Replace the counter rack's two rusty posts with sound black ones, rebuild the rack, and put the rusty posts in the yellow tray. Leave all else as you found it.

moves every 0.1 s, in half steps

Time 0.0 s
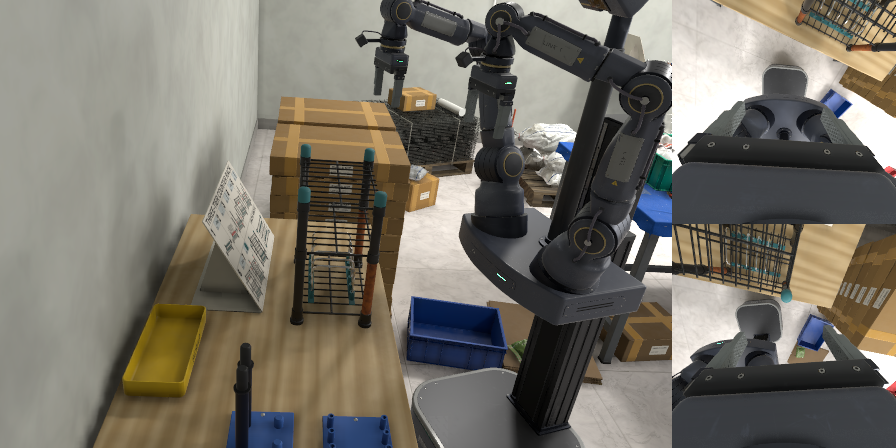C527 R535597629500600500467500594110e606558657 L584591558500600500467500594110e650555523

R504498500 L504498500
B501501497
B505505489
B510511479
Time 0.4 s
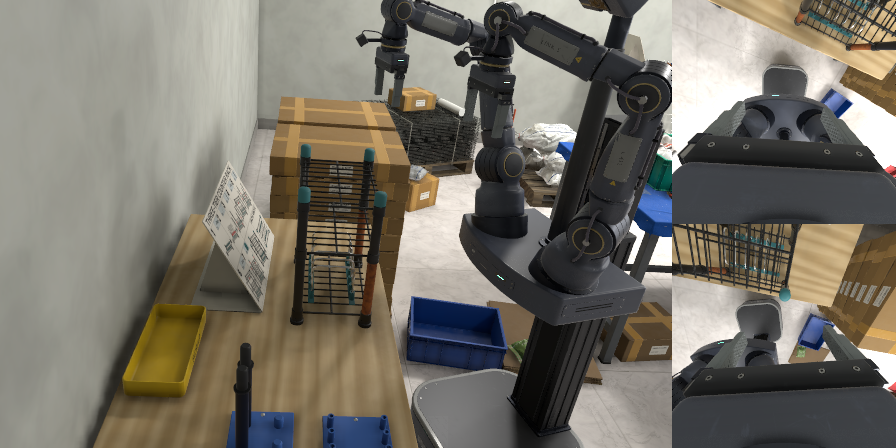C527 R536597631500600500469500595110e606558657 L583591559500600500469500595110e649555522

B515516468
B521520457
B525524449
B529528440
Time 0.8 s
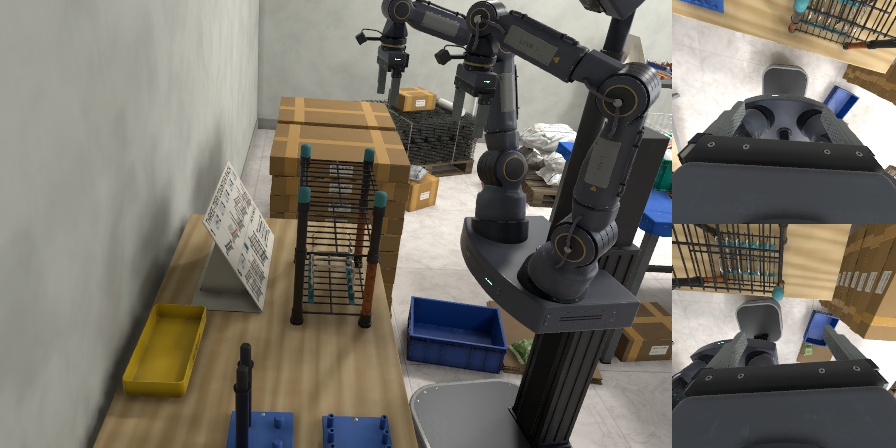C527 R536597635500600500483500598110e609558651 L572591557500600500482500598110e634555513

B531530435
B534533429
L500500498 B536534426
B537535424
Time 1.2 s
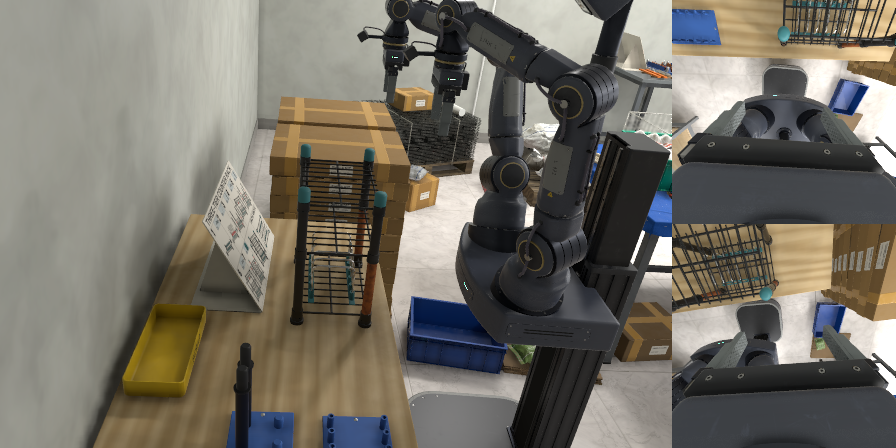C527 R538597641500600500505500600110e613558642 L556591557500600500505500600110e608555501

B538535422
B538535424
B536534427
B534532430
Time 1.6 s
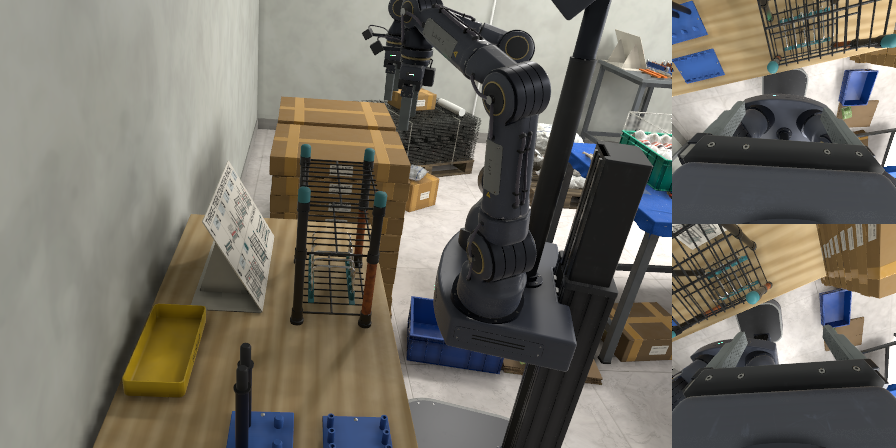C527 R541597647500600500528500596110e615558630 L539591561500600500528500596110e577555494

B531529436
B528527441
B523524450
B520520458
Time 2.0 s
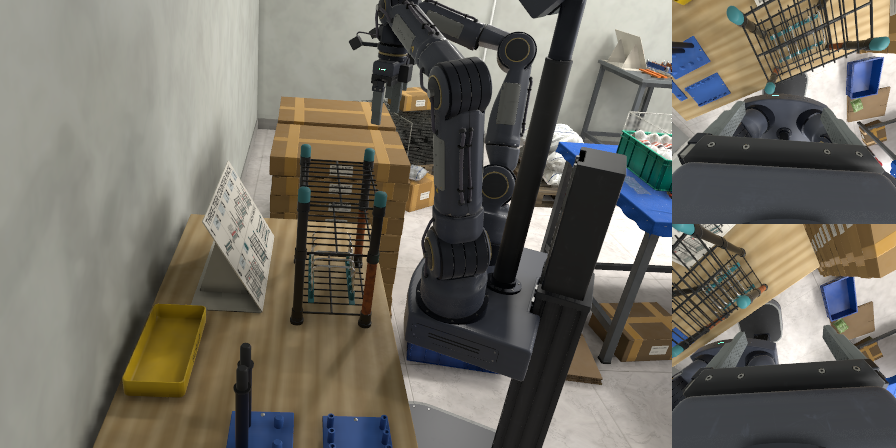C527 R544597651500600500544500590110e614558621 L528591566500600500544500590110e552555495

B515515469
B510510479
B505505489
hold
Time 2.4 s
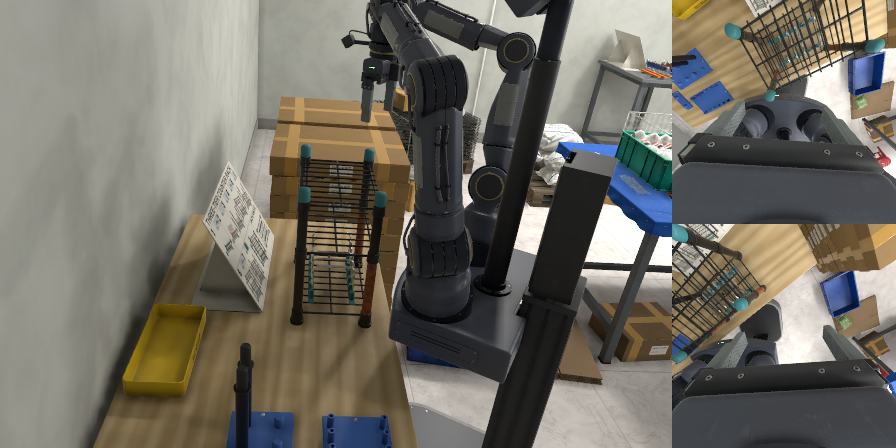C527 R546597652500600500549500587110e614558618 L525591569500600500548500588110e543555496

hold
hold
hold
hold
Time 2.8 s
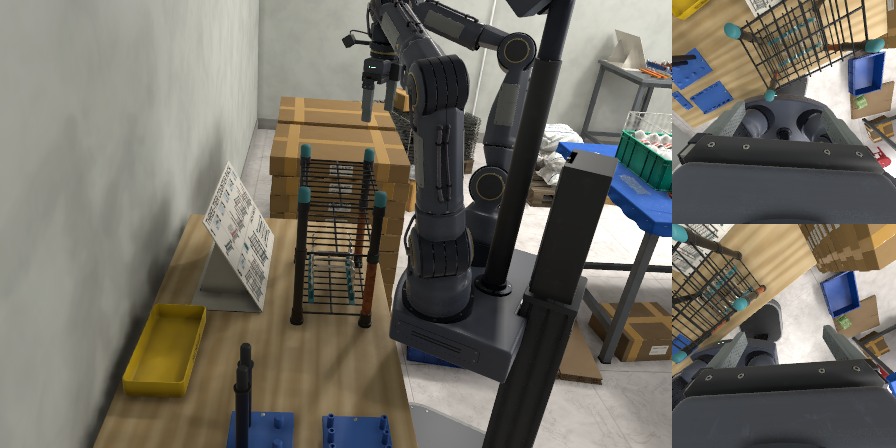C527 R546597652500600500548500587110e613558618 L525591569500600500548500588110e543555496

hold
hold
L496512504500510500460
L489528513500522500460
L483538521500530500460
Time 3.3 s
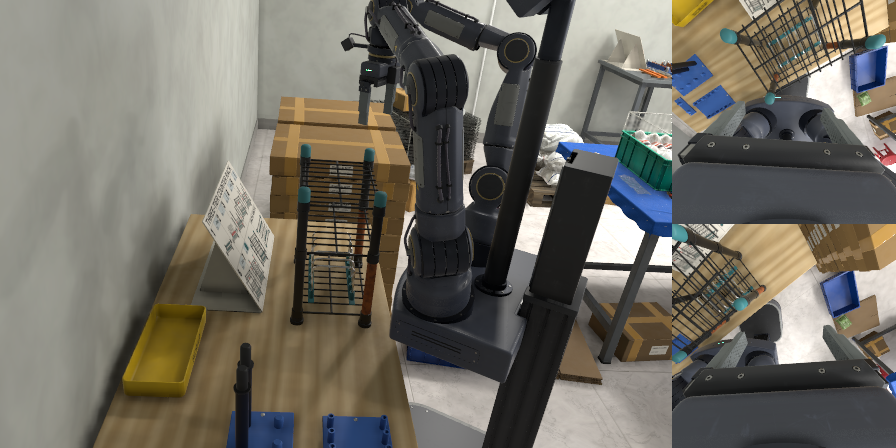C527 R546597652500600500548500587110e613558618 L524594570500600500555500583103e542555497

L479544523500534500460
L480546525500536500460
L480548525502538500461
L482546525502536500500
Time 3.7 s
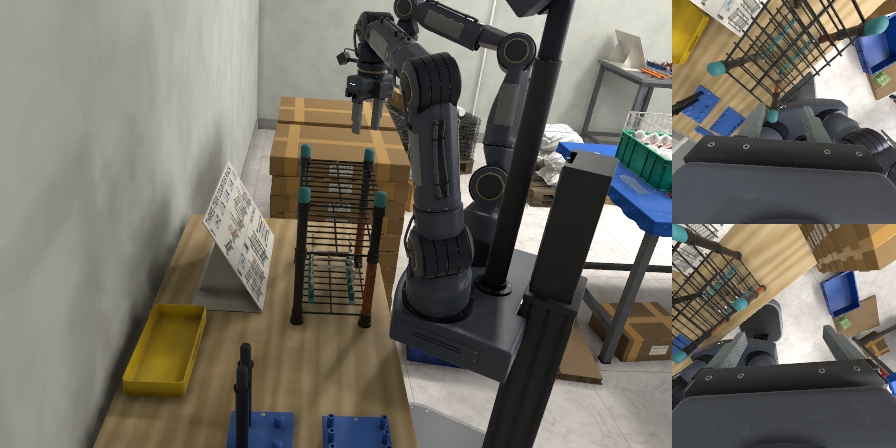C527 R546597652500600500548500587110e613558618 L519604577501600500576500565046e540555502

L482546525500538502500
L480548525500538502500
L480548525502536500500
L480548525502536500500
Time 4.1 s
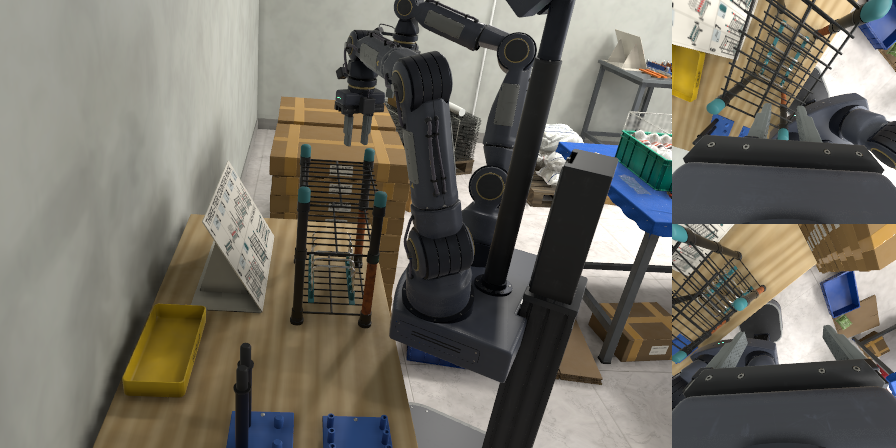C527 R546597652500600500548500587110e613558618 L514615583500600500591500542036e537556508

L480546525500538500500
L480546525500538500500
L479544523502536500500
L485538519502530500500
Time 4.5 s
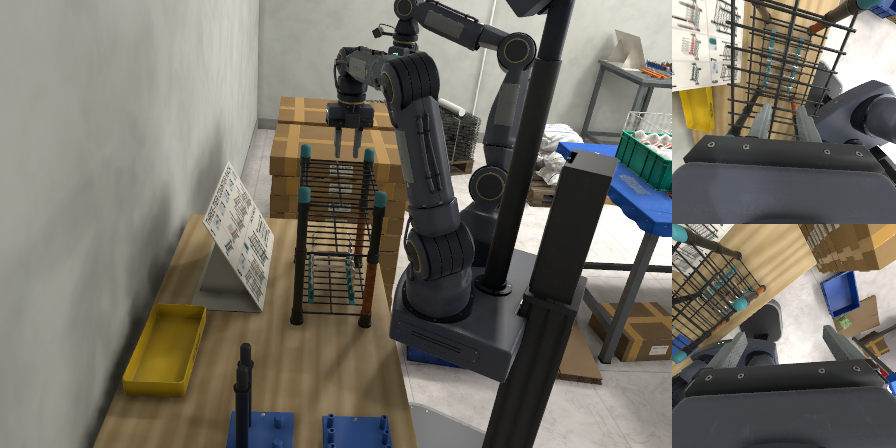C527 R546597652500600500548500587110e613558618 L509626589501600500599500514036e533558515

L489526513500520502500
L494514506500512502500
hold
hold
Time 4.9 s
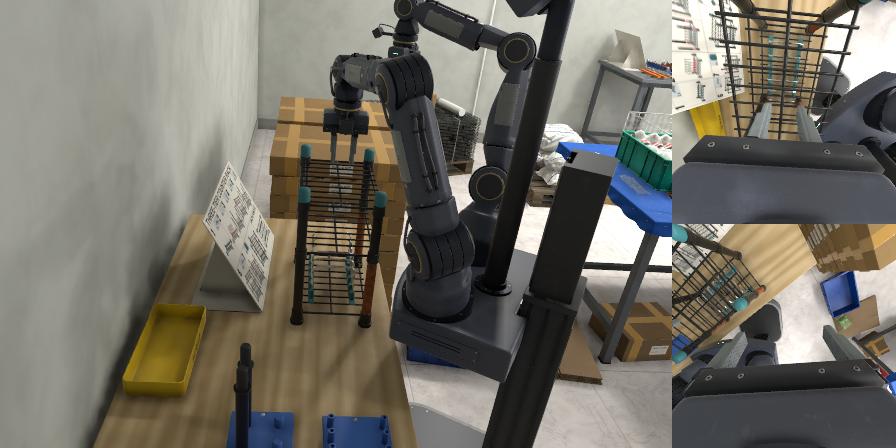C527 R546597652500600500548500587110e614558618 L508629591500600500600500503036e531559517

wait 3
L502498496
hold
L502498496
hold
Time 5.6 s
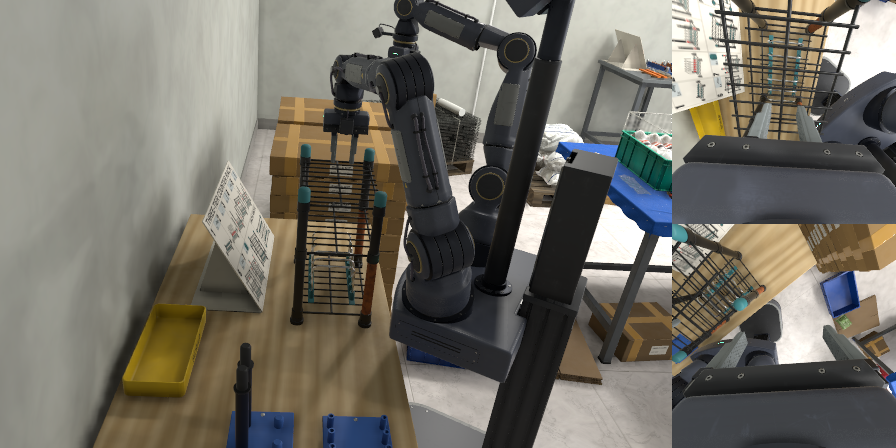C527 R546597652500600500548500587110e613558618 L508629591500600500600500503036e531559517

hold
L500524498
L498550498
L498566498
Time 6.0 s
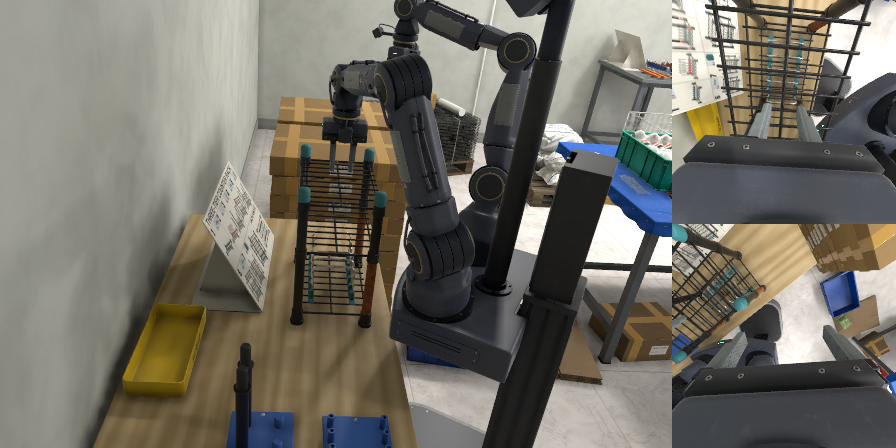C527 R546597652500600500548500587110e613558618 L508635591500600500600500503036e530559518

L498570498
L500560498
L502542498
L502522498
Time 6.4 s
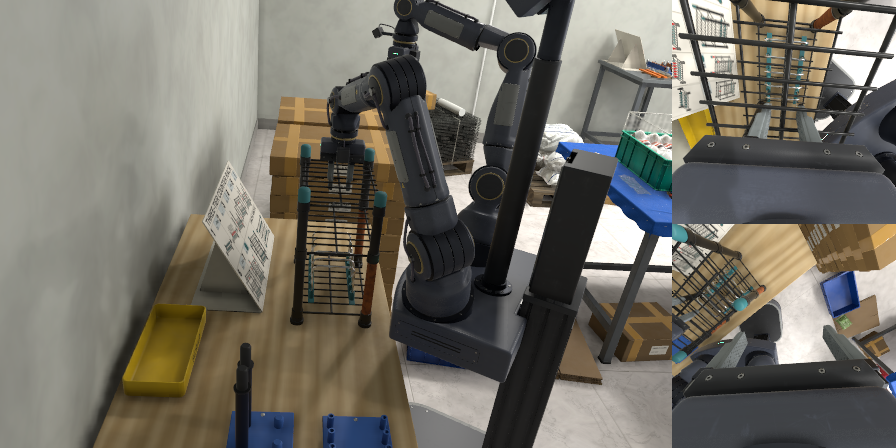C527 R546597652500600500548500587110e613558618 L507648591500600500600500503036e528561521

hold
hold
L502498496502500498464
hold
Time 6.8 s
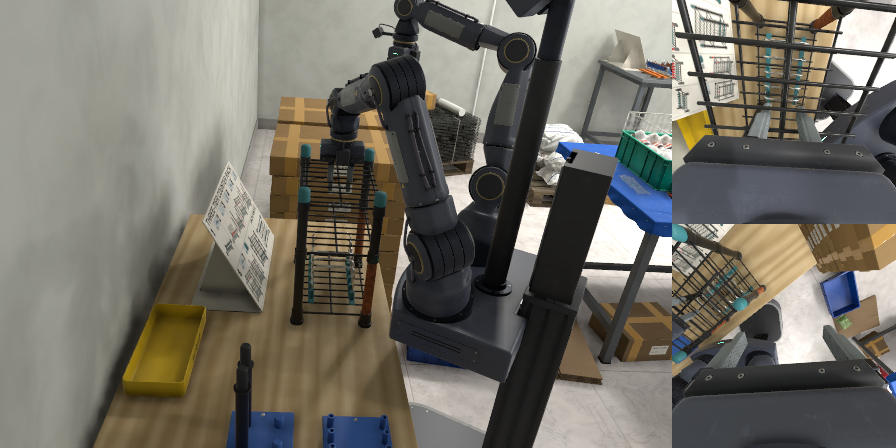C527 R546597652500600500548500587110e614558618 L507649591500600500600500503036e528561521

L502498498500500500500
hold
hold
hold
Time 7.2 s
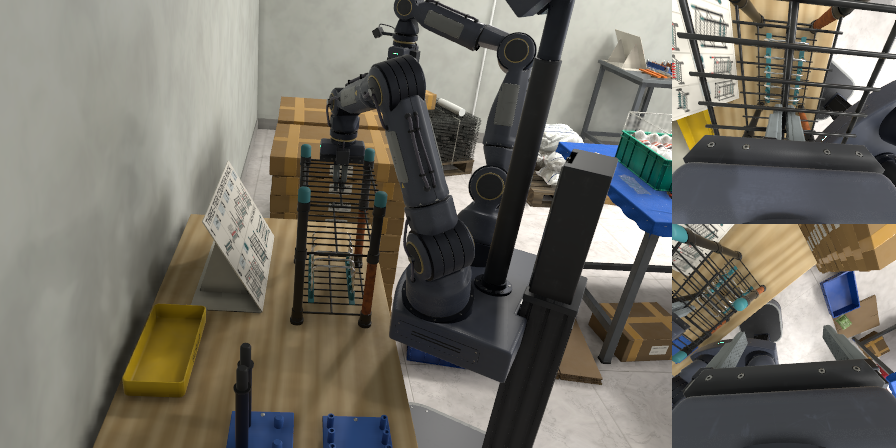C527 R546597652500600500548500587110e613558618 L507649591500600500600500504006e528561521

L502496496
L502478498
L502456498
L500444498
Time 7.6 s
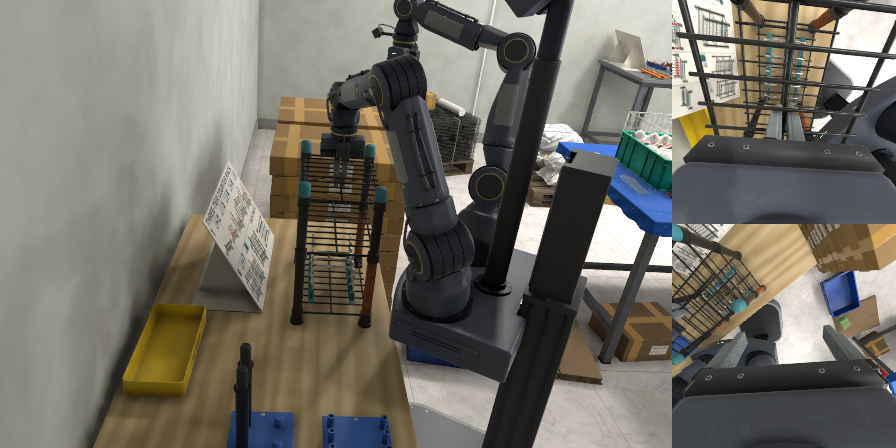C527 R546597652500600500548500587110e614558618 L507644591500600500600500504006e529561520

L502442498
L502460500
hold
hold
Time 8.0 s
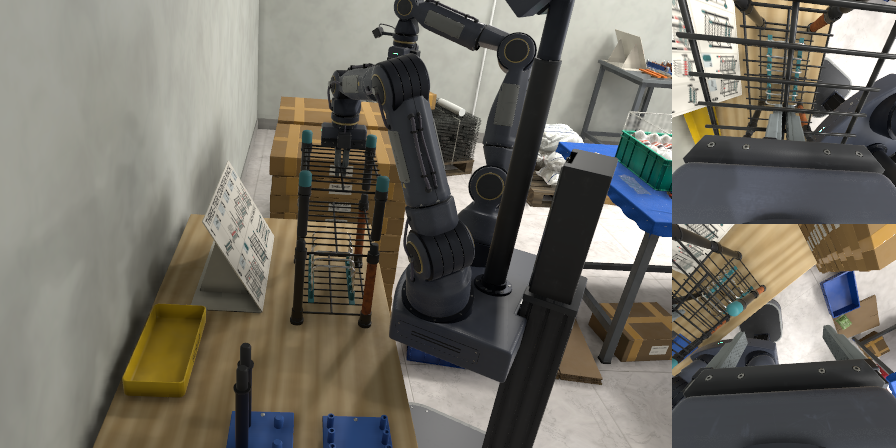C527 R546597652500600500548500587110e614558618 L507638591500600500600500503006e530560518

hold
hold
R491518479500508500460 L490490477500492500500
R477540457500518500460 L479490453500482500500
R466556440500526500460 L465490430500474500500
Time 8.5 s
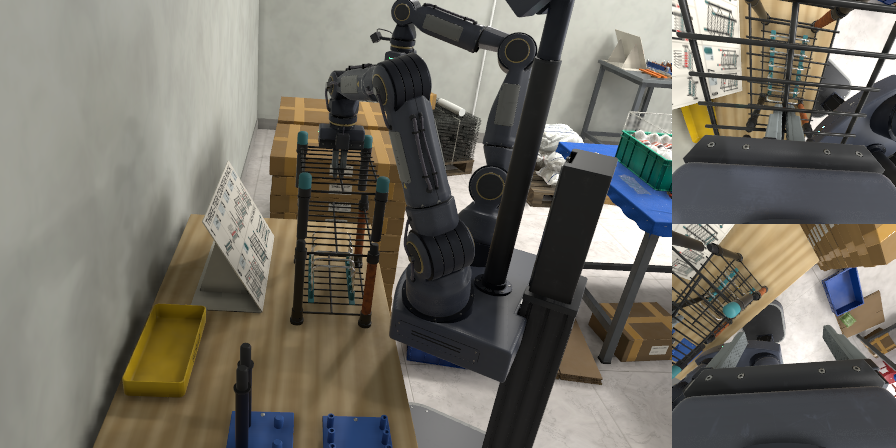C527 R543602648500600500554500584105e614558618 L505638587500600500600500510006e530559515

R462566432500532500460 L458490414500470500500
R459570428500534500460 L454492405500466500500
R459570428500532502460 L456496403500464500500
R459570428500532502500 L458500401500464500500
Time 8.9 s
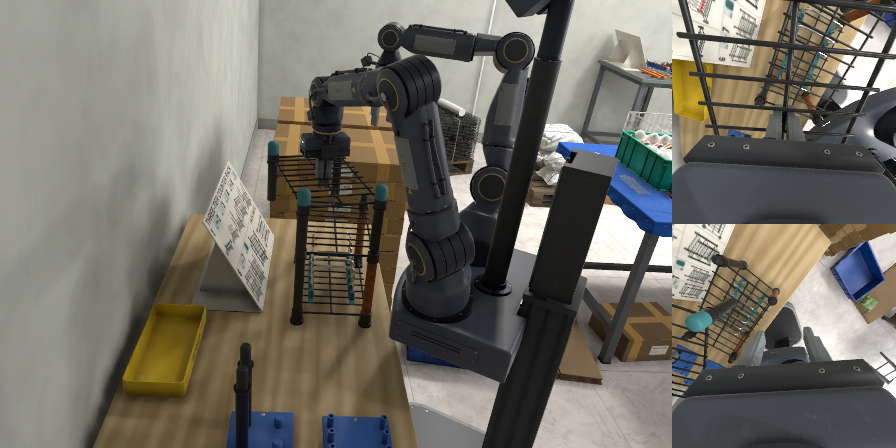C527 R534617634500600500573500568047e611558618 L495638567500600501594499535006e532557501

R461568430500532500500 L460502402498464500500
R459570430500532500500 L462510402498464500500
R459572430500534502500 L464518402500464500500
R462570432500534502500 L470530404500464500500
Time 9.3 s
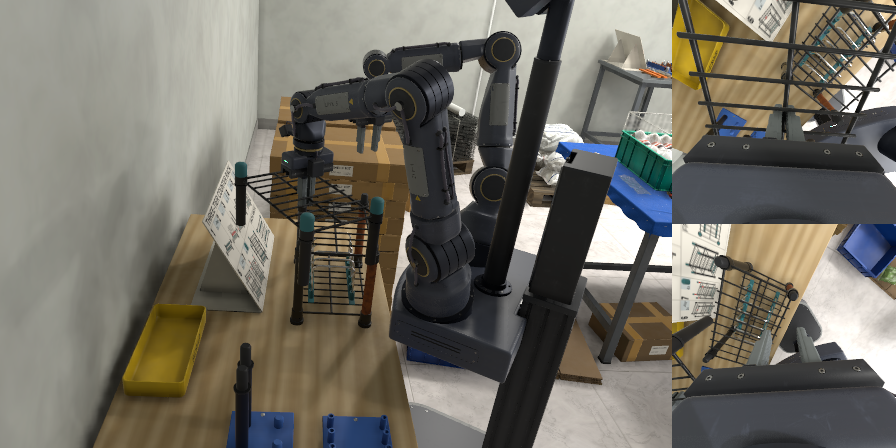C527 R524633618500600500588499548036e601558619 L486642545500600501580499560006e535557489

R462570432500532502500 L474540407498464500500
R460570432498532502500 L480552415498464500500
R460570432498534500500 L487562423500466500500
R460568434500534500500 L494572432500466500500
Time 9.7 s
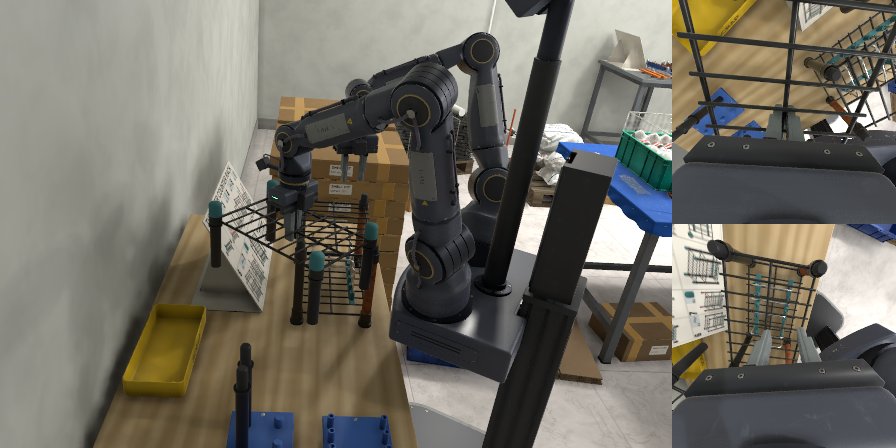C527 R515649603501600500597499525036e586560617 L481655526500600501560499580006e536558485

R462566434500532502500 L498578440498464500500
R468554446500526502500 L505584454498464500500
R477542459500520502500 L514592467500464498500e453510543
R489522481 L519594483500466498500e441516554
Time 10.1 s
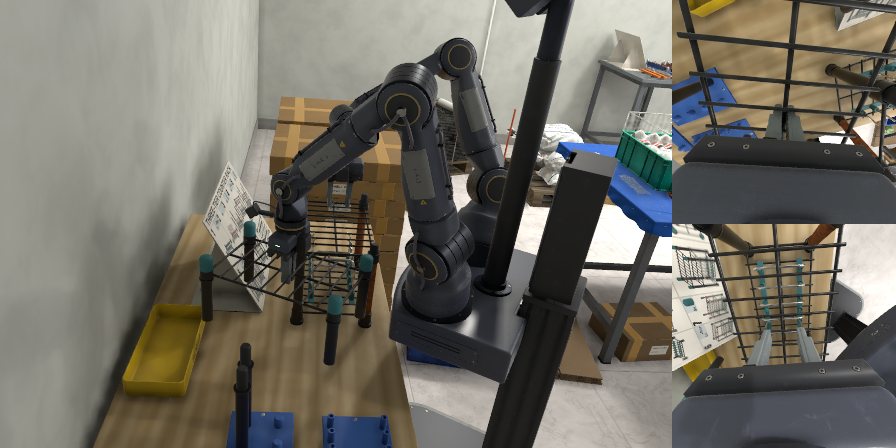C527 R507662591501600501600499504036e572563611 L481676515500600501535499594006e528559491

R500504496 L522590495500468500500e437526556
L520582501500474500500e435534552
L512572501500482500500e437538542
L506552502500492500500e450534527
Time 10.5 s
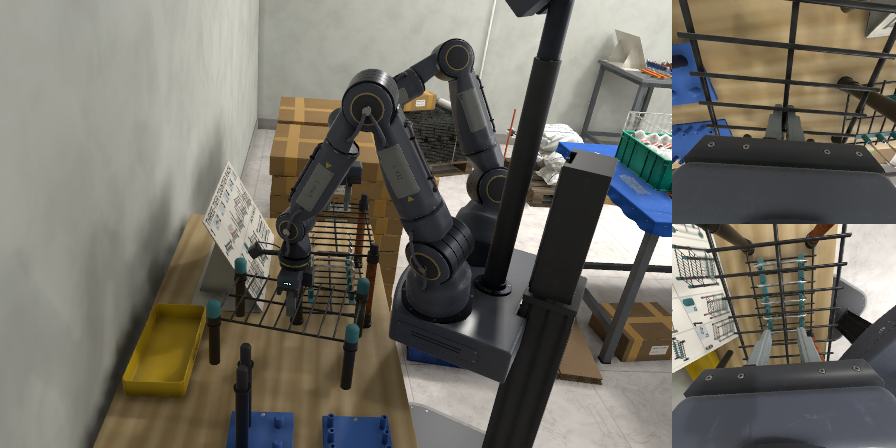C527 R507662590500600500600500504036e572564611 L484696515500600501515499599006e513566503

L504530502e469526516
L504520502e477520512
L502514500e480518507
L502504500e490512503
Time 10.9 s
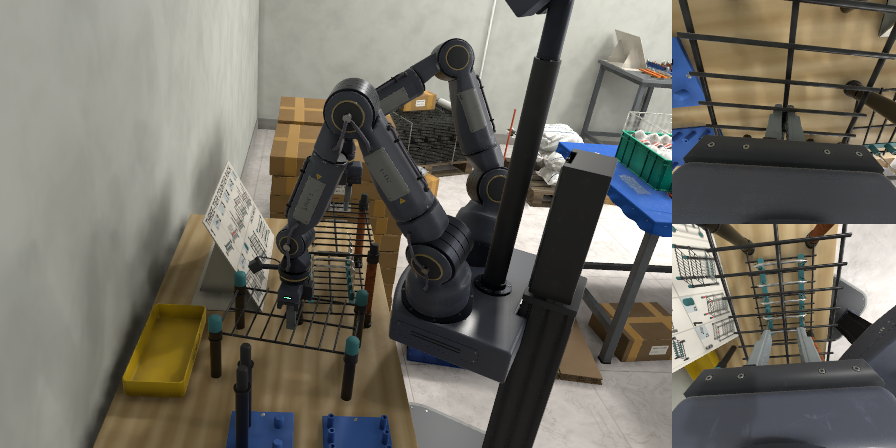C527 R507662590500600500600500504036e572563611 L484703515500600501515499599006e507570506

Le498504500
hold
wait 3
R504498502
hold
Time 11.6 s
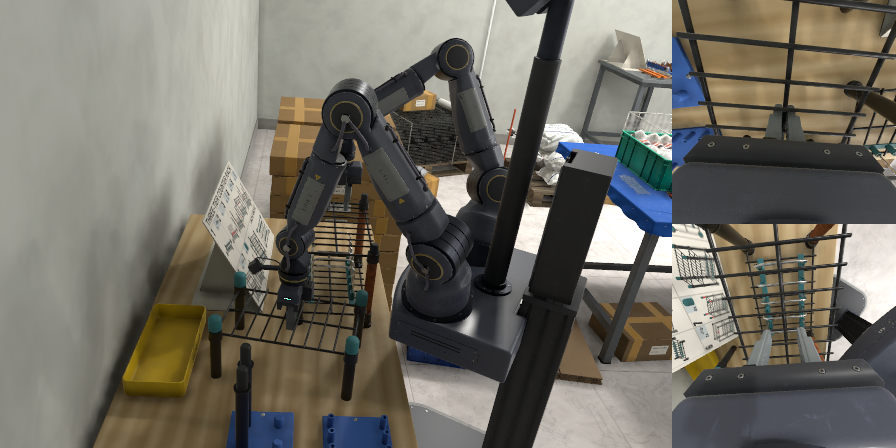C527 R507662591500600500600500504036e572563611 L484704515500600501515499599006e507570506

hold
hold
R502522500
R502548500498500500500
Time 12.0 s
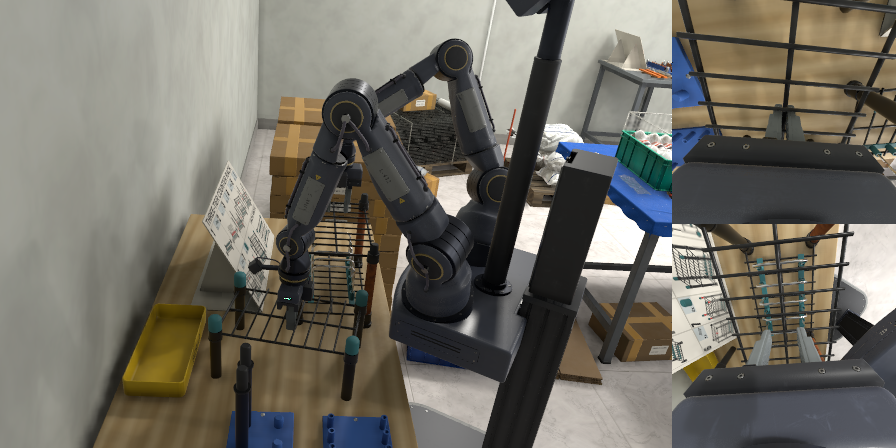C527 R507666591500600500600500504036e571564611 L484703515500600501515499599006e507570506

R502566502
R502568502
R504558500
R504540500
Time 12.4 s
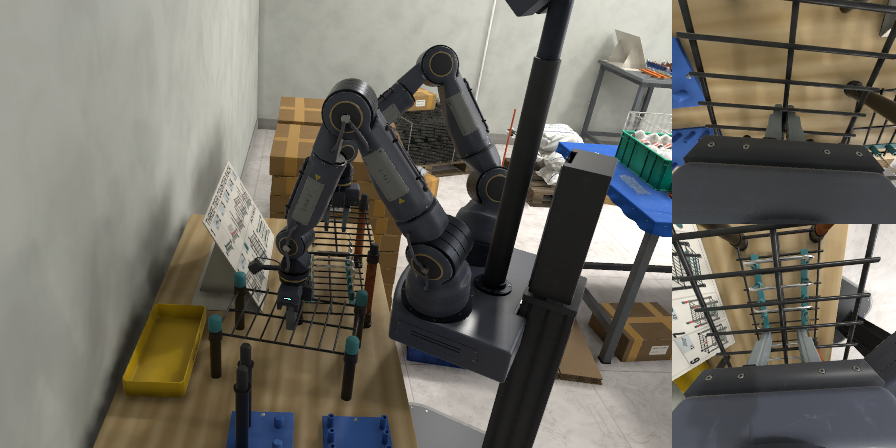C527 R507679591500600500600500504036e563568610 L484704515500600501515499599006e507570506

R504522500
hold
R502498500
R502498500500500500464 L502502500500500500530
hold
